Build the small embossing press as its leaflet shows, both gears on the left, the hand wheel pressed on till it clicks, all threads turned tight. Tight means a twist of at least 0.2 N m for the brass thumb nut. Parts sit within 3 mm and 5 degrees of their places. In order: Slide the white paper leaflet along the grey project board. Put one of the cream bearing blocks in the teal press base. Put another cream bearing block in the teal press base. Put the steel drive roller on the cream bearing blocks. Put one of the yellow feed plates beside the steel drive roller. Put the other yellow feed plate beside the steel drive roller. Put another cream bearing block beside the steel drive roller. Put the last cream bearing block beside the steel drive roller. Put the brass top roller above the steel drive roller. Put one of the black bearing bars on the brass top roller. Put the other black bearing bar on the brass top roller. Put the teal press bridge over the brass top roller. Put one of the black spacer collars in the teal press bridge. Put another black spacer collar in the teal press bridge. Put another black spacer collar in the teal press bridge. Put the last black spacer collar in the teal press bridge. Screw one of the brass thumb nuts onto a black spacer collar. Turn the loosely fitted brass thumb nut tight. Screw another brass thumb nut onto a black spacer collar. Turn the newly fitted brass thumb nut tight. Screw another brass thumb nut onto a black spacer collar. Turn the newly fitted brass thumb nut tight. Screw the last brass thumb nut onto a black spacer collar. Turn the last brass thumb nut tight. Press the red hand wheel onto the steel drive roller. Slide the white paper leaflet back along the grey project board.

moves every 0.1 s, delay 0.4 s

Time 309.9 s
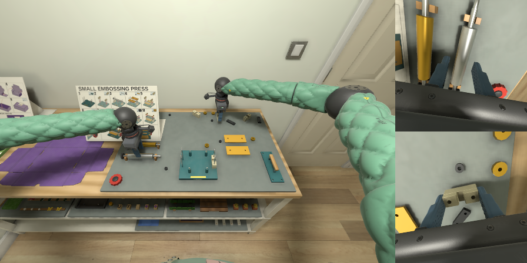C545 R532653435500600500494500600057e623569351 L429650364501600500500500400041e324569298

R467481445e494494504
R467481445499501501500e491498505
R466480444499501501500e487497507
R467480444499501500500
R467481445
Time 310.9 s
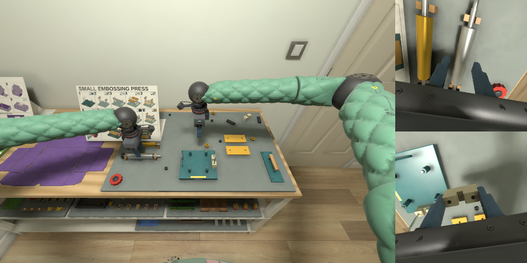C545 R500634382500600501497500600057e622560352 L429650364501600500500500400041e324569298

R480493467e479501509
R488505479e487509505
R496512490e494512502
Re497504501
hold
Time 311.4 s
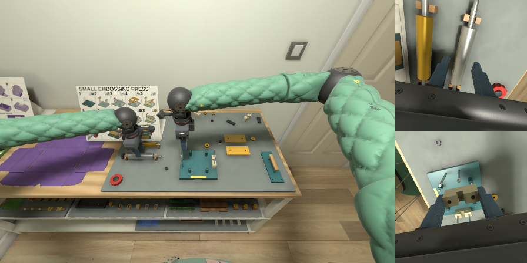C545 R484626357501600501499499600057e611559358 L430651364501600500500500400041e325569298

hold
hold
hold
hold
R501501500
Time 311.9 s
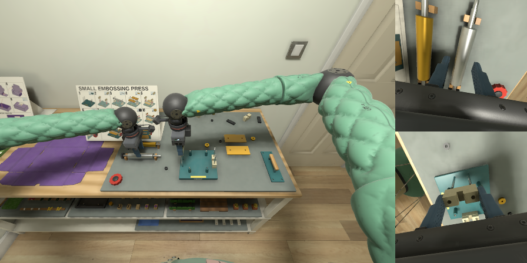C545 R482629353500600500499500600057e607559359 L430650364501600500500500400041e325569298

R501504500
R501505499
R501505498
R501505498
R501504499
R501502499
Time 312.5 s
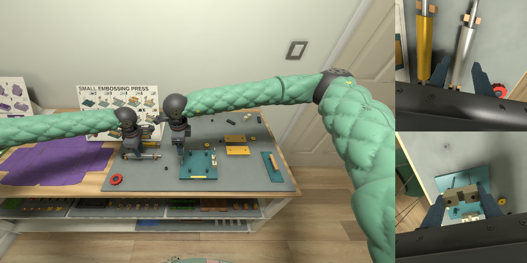C545 R482629354501600500499500600057e607560359 L430650364501600500500500400041e325569299

hold
hold
hold
R501505499 L499507499501500501500
R501513499 L498515498
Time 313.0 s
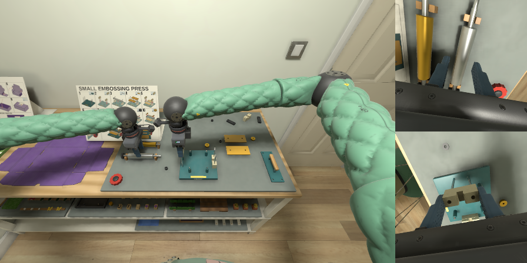C545 R482632354500600500499500600057e607561359 L430650364501600500500500400041e325569298

R501524499 L498520498
R500530499 L500518499
R500533499500500501500 L501512499
R501534499
R501527499 L501499499500500500500
R501518499
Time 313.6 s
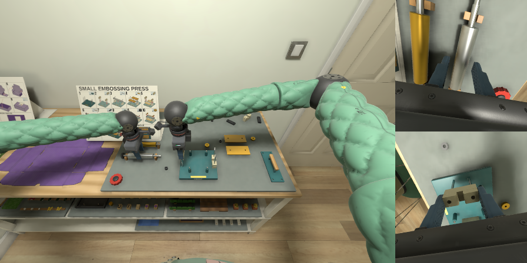C545 R482638354501600500499500600057e607565359 L429656364500600500500500400041e325571298

R501509499
R501504499500500500510 L501499499500500500471
R501500499500500500508
hold
hold
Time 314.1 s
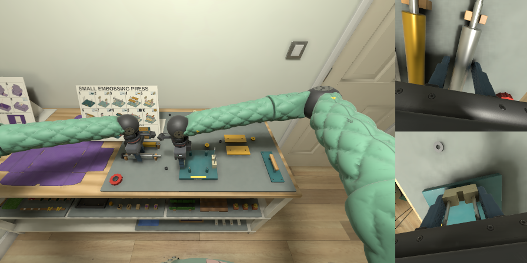C545 R482653354500600500499500600057e606574358 L429659364500600500500500400041e325572299

hold
hold
R500497499 L500496500
R500488499e498493502 L500488500
R501477499e500487502 L501476500
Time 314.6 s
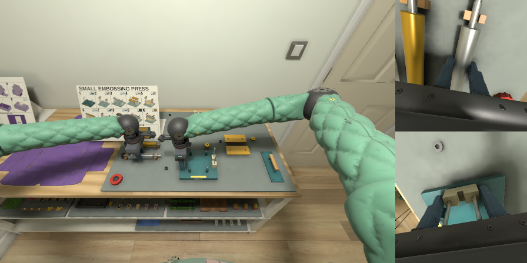C545 R482654354500600500499500600065e606575358 L429659364500600500500500400026e325572299

R503459500e504478502 L503457500
R508447500e507471501 L507441498
R520443503 L519437495
R535448508 L533441495e512484524
R550466513 L548456493e524491538
R560484517500501500504 L559469492e533496547
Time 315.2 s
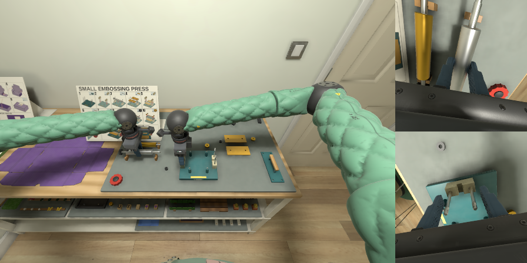C545 R483643354500600500499500600065e607570358 L429649363500600500500500400026e325569297

R564499518 L565484490e539502551
R564506518 L567491490e544504552
R563509517 L565496490e547506550
R563509517 L565496489e552508549
R563510516 L565497489e557509547
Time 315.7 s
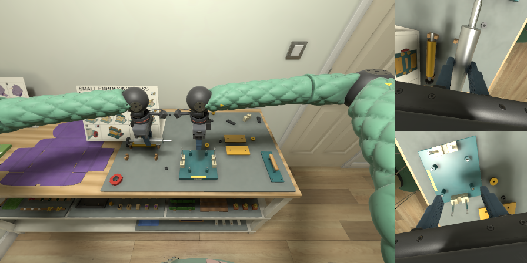C545 R505626360500600500500500600069e627556351 L450627361500600500500500400026e332563311

R563512516 L566499489e560509545
R554520514500501500500 L558509491e555513536
R542530512 L546522492e544521525
R525539508 L529534494e530525514
R513542504 L514539497e517527505
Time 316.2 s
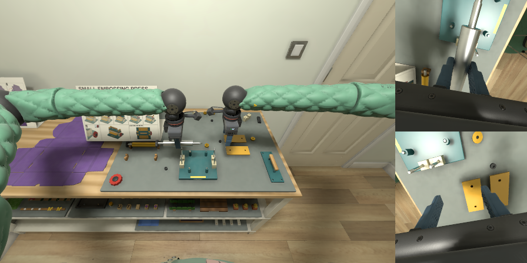C545 R536631370500600500500500600069e653557331 L483626356500600500500500400026e356565336

R503535500 L502534499e508520500
R500527499 L499526498
R499513499 L498512499
hold
hold
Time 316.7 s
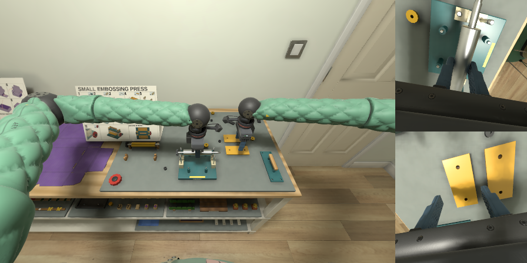C545 R551648374499600500500500600069e662563320 L500641354500600500500500400026e374574347

R499498499
hold
hold
R498499499 L498497499
R497498499 L497497499
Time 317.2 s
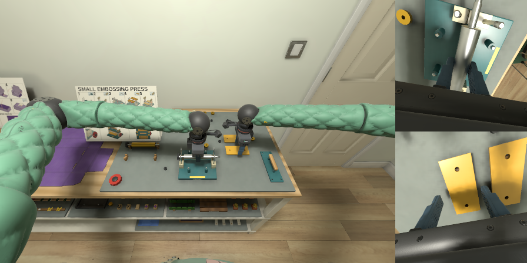C545 R552654374500600500500500600069e662566320 L500647353500600500500500400026e375578347

R497498499
hold
hold
hold
L499499499
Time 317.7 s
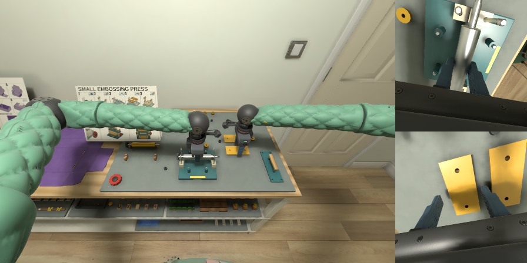C545 R551654375500600500500500600069e661566321 L499647354500600500500500400026e375578347

L499501499
L499502499500499500500
L500502499
L500503499
L499503499
L499503499
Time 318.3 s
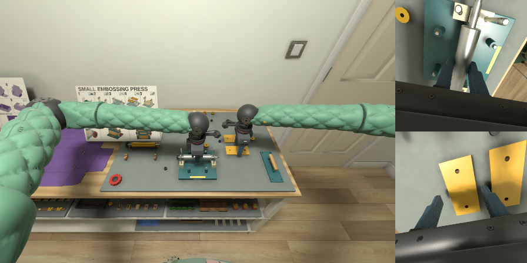C545 R551654375500600500500500600069e661566321 L499648354500600500500500400026e375579346

L499502499
L499503499
L499503499
L499503499
L499503499
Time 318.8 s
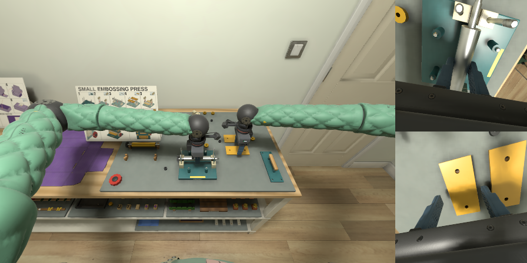C545 R551654375500600500500500600069e661566321 L499651354500600500501500400026e375580346

L499502499
hold
hold
R499504500
R500510501500499499500
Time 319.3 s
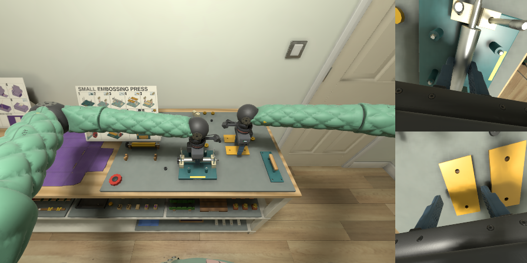C545 R551654375500600500500500600069e661566321 L499654354500600500501500400026e375582346

R500513501
R500512501500499500500
R500508500
R500503499500500500471 L499500499500500500510
L499500499500500500509
R499499499
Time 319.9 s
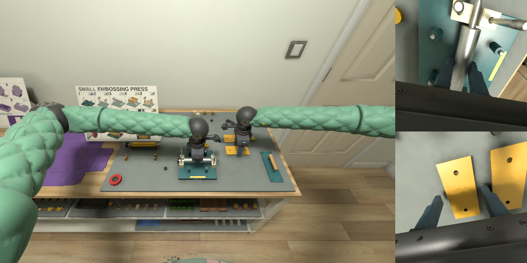C545 R551658375500600500500500600069e660568322 L499654354500600500501500400026e375582346

hold
L499497499
L499490499
R499497499 L499481501
R499489499 L500471513500497500500
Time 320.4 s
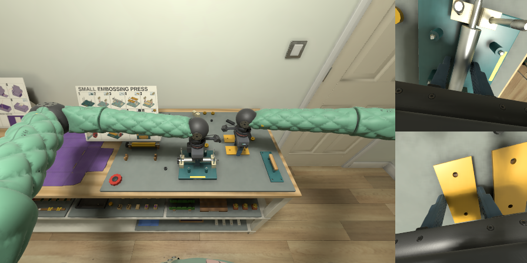C545 R552660376500600500499500600055e660569322 L499655354500600500501500400035e375583346

R499477499 L499468527500493500500
R497458498e501483502 L498478543500490500500e504486505
R493445495e500477503 L498493554500487500537e506494505
R483440489e495477508 L498500561501486500500e511500506
R472445482e488481514 L497502562501485500500e514502507
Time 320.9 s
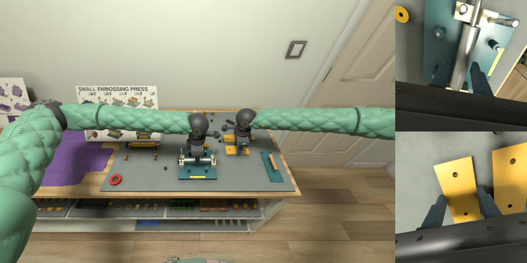C545 R551659375500600500499500600055e660569322 L499648356500600500502500400035e375579346

R459457474e479487523 L497502562501485500500e517502508
R450471468e471493530 L498501563501485500500e521501510
R444483465e463500535 L498502563501485500500
R442491464e458503537 L498502563501485500500
R441495462e453503538 L498502564501485500500
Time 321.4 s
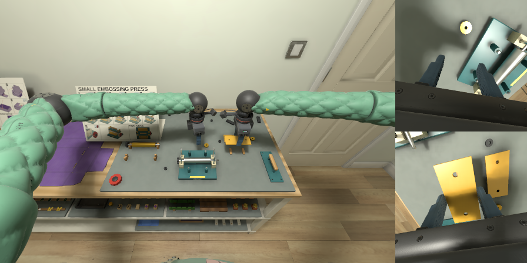C545 R545634372500600500499500600055e660558323 L498644383500600500525500403069e378575349

R442499462 L498502564501485500500
R447508466 L498502564501484500500
R456520471 L498503562501485499500
R471533481 L499503555501487500500e542505512
R484539489 L499504547501488500500e541504511
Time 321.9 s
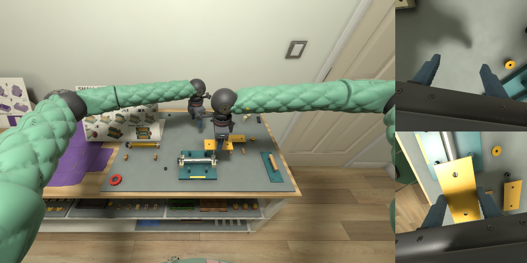C545 R519626354500600500499500600055e642556339 L498645416499600499549500413072e388575354

R494536495 L500508530502492500500e532506508
R499527497 L500513514502496500500
R500514498 L500511503
hold
R499499500
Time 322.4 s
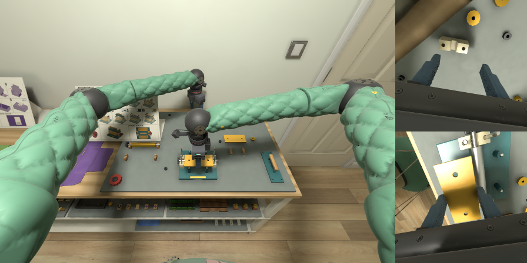C545 R500638342500600500499500600055e624565350 L497647445500600499569499428072e406576359

hold
hold
R500499499
R501499499 L500498499
R502499498 L501498499
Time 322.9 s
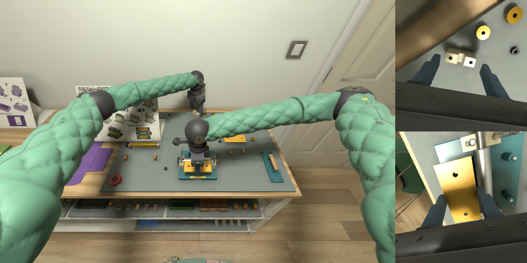C545 R499646341500600500499500600055e623570350 L497652449500600500572500430072e408578359

hold
hold
hold
R499500499
R499501499
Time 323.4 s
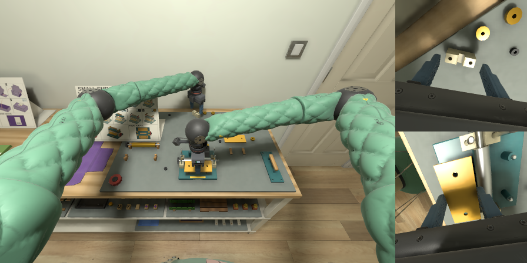C545 R500646341500600500499500600055e623570350 L497652450500600500571500430072e409578359

R499503498
R499503498
R499504499
R499503499
R499503499
R499504499
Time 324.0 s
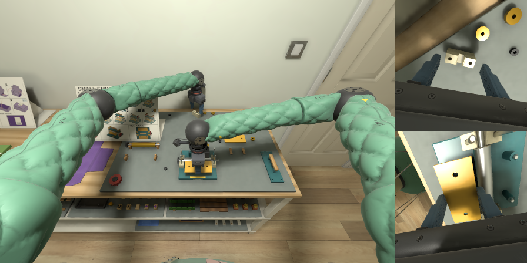C545 R500647341500600500499500600055e623571350 L497652450500600500571500430072e409578359

R500504499
L500498499
hold
hold
hold
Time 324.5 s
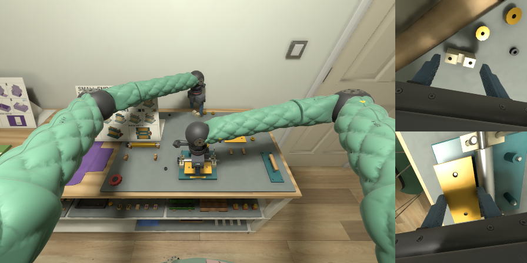C545 R500649341500600500499500600055e623572350 L497652450500600500571500430072e409578359

R500499498500500500510
R500499497500500500506
hold
hold
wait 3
R499497499
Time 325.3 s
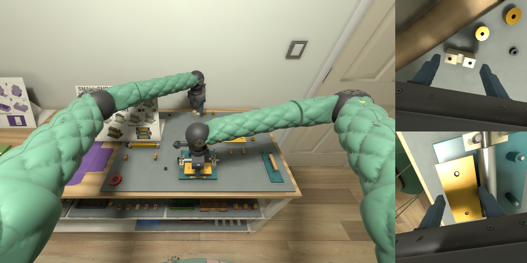C545 R500650341500600500499500600061e623572350 L497651450500600500571500430072e409578359

R499490499e499494501
R500480499e501488501
R503464503e506478500
R509454509500500500509
R521458520
R532469532
R541486541
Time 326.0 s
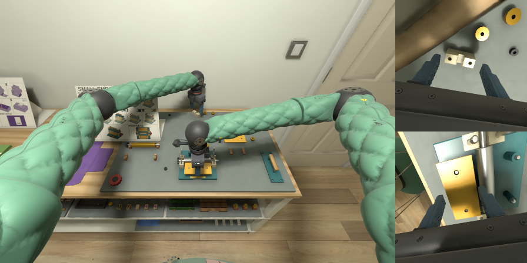C545 R500646341500600500499500600061e623570350 L497652450500600500571500430072e409578359

R543497544
R545502546e532496477
R544503545
R543502544501501499500
R542503543
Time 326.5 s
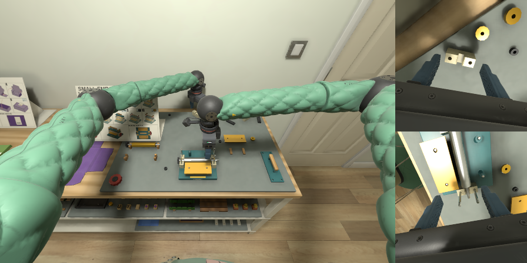C545 R512629353499600500499500600070e636558343 L497651450500600501571500430072e409578360

R543504544
R542508542
R536517537e506506494
R527528528
R516536518
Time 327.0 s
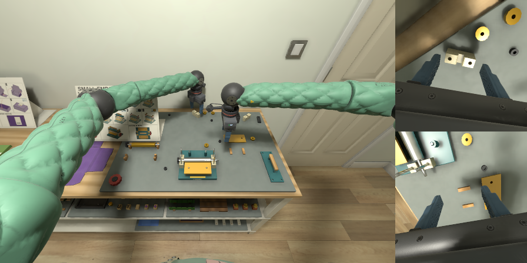C545 R534631377500600500500500600070e651557332 L497651450500600500571500430072e408578359

R507539508
R502535502
R500524500
R499512499
hold
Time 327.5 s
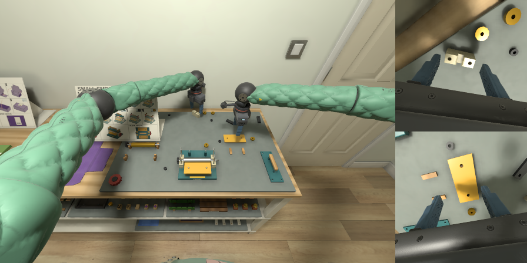C545 R551642394500600500500500600070e655560327 L497651450500600500571500430072e408578359

hold
R499498498
hold
hold
R498498499
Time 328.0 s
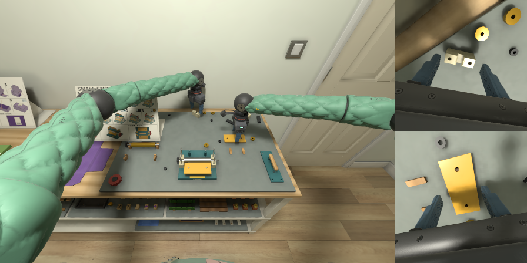C545 R552654395500600500500500600070e654566328 L497651449500600500571500430072e408577359

hold
hold
hold
R499503501
R499509502500499500500
R499513501
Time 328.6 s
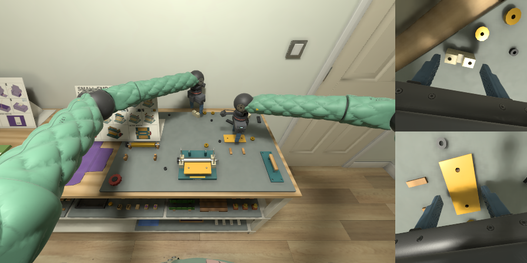C545 R551654395500600500500500600070e654566328 L497651450500600500571500430072e408578359

R499513500
R499508500
R499503499500500500471
hold
hold
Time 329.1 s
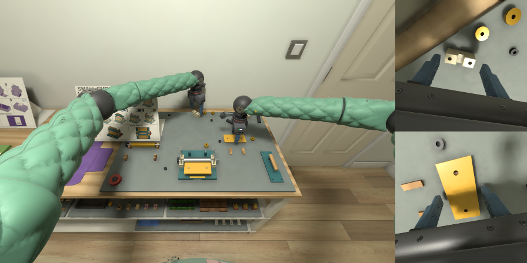C545 R551658396500600500499500600070e653568328 L497651450500600500571500430072e408577359

hold
R499497499
R498489498e495496505
R495479496
R481471489
R465468479
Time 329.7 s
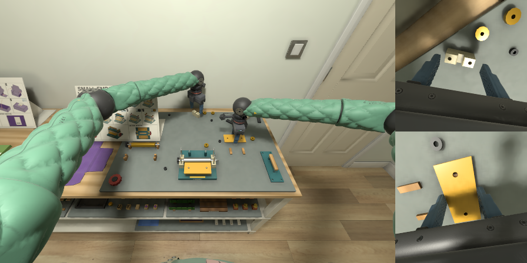C545 R551660396500600500499500600055e653569328 L497651450500600500571500430072e408577359

R454468473
R449468470e476493522
R448469469e472493524
R447470468e467493526
R448470469e465493526
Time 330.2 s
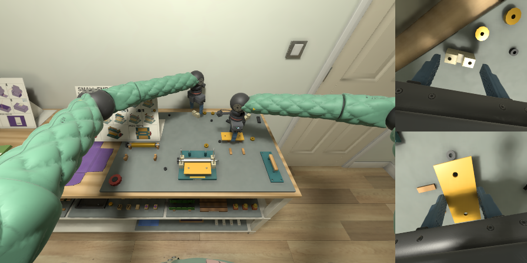C545 R544651392500600500499500600055e651565331 L497652450500600500571500430072e408578359

R447471469e464492526
R449482469
R453496472
R468518480
R482533488
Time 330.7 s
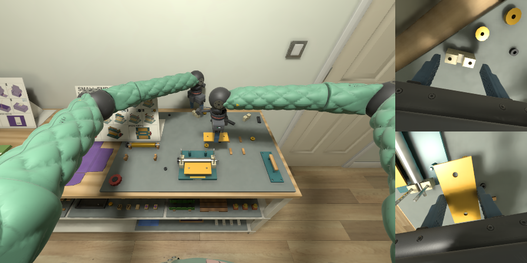C545 R519635376500600500499500600055e638560342 L497652450500600500571500430072e408578359

R494535495
R499526498
R500514499
hold
hold
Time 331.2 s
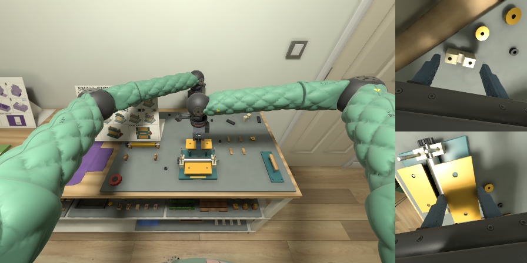C545 R500638365500600500499500600055e624563351 L498651450500600500571500430072e409578359

hold
hold
R499501499
R499502499
R499503499
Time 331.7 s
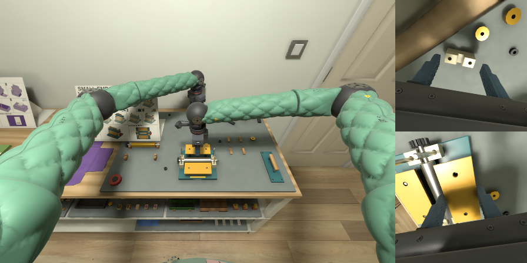C545 R499645365500600500499500600055e622567350 L497651449500600500571500430072e409577359

R499503499
R499504499
R499504499
R499503499
R499503499
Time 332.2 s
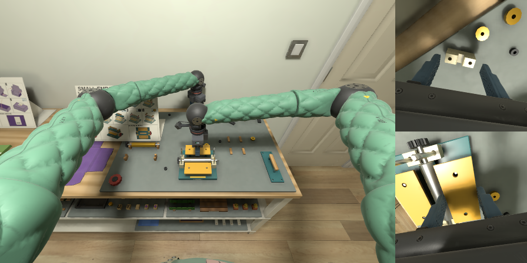C545 R499646365500600500499500600055e622568350 L497651449500600500571500430072e409577359

hold
hold
hold
R499499500501500500510 L499505499
R499498501501500500506 L498511498
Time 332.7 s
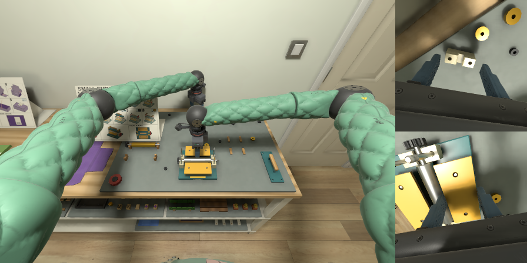C545 R499649365500600500499500600055e622570350 L497651450500600500571500430072e409577359

L498515498
R499499499500500500500 L498514499500501500500
L499510499
L500504498500500500471
hold
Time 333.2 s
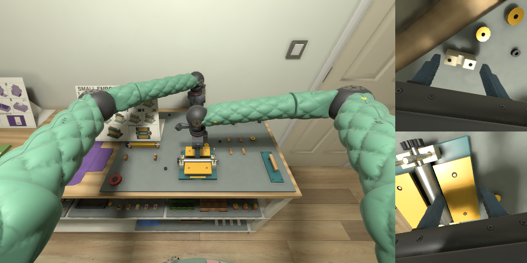C545 R499649365500600500499500600065e622570351 L497654449500600500571500430072e409579359

hold
L499498499
hold
hold
R500497499
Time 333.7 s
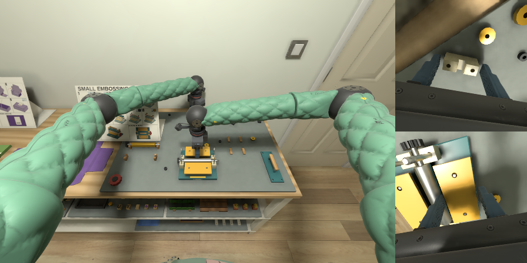C545 R499649365500600500499500600061e622570350 L497658449500600500571500430071e410581359

R500490499
R501481501e500491501
R509472509500503500500e507484498
R520469518500507500511
R533480529500511500500
R541495536500513500500 L500496499
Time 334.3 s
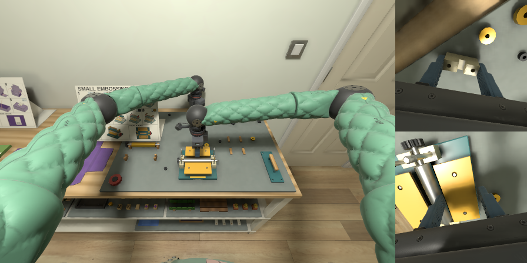C545 R499648365500600500499500600061e622569350 L497658449500600500571500430058e409581359

R546503542500514500500 L500488498
R547505543500515500500 L499479493500502500500
R546505542500515499500e518502487 L495474476500506500500e484490498
R547505542500515499500e516501489 L491472457500509500500e470490494
R545503542501515500500 L488472444500512500500e462493490
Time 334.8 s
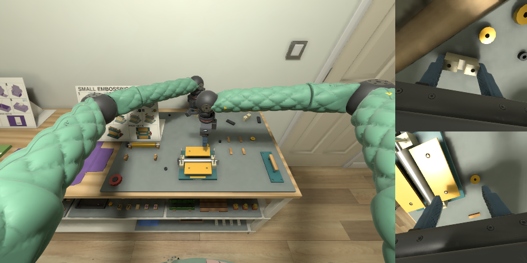C545 R511639376500600500513500599072e632563346 L497659449500600500571500430058e410582359

R546504542501515500500 L488474438499514500500e462493488
R547504543501515500500 L488476435498515500500e465493488
R547505543500515499500 L489477435498515500500e467494487
R546505543500515499500 L489477436499515500500e470494487
R545505542500515500500 L488476436499515500500e472493487
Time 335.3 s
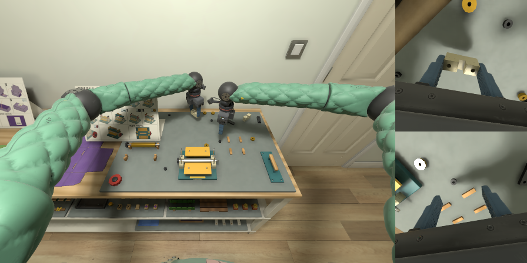C545 R535641399500600500538500592072e643562337 L494647435500600502563501422058e395576355

R546504543501515500500 L488476435499515500500e471491486
R545503541501514499500 L489476436499515500500
R542504539501513499500 L488476434499515500500
R534505532501511500500 L488476436499515500500
R523510521501508500500 L488476435499515500500e479491487
